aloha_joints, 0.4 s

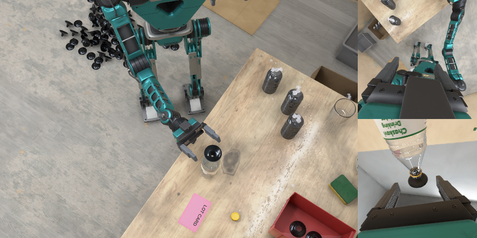R joints 36 -12 -12 68 -55 16 57, 682 16 212, 79 45 42, -49 87 0, 94. L joints 170 21 -127 74 -24 115 -138, 311 154 506, 0 0 -100, 0 -100 0, 94. Torso joints 203. Camera 1120 -147 1587, -37 6 -92, 18 98 -1
[2.958, 0.373, -2.221, 1.285, -0.411, 2.011, -2.402, 1.00, 0.634, -0.214, -0.205, 1.185, -0.966, 0.272, 1.003, 1.00, 0.203]

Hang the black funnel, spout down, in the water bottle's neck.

[2.959, 0.373, -2.220, 1.285, -0.411, 2.011, -2.402, 1.00, 0.469, 0.016, -0.397, 1.548, -0.950, 0.083, 1.190, 1.00, 0.203]
